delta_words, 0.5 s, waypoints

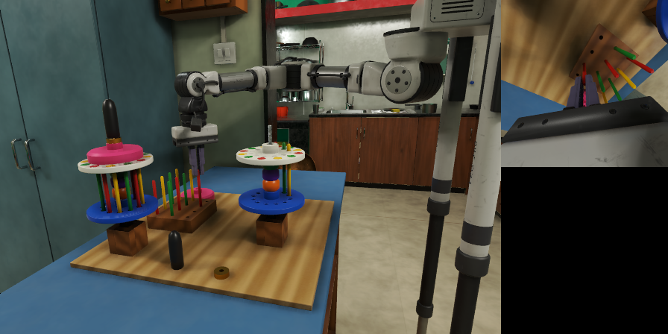R -150 222 839, 0 100 0, -89 0 -45, 7. Base. Camera 1172, -1 25 97, 100 4 0

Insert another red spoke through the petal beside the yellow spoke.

R right 22 up 106 near 16 tipaway 0 close 7
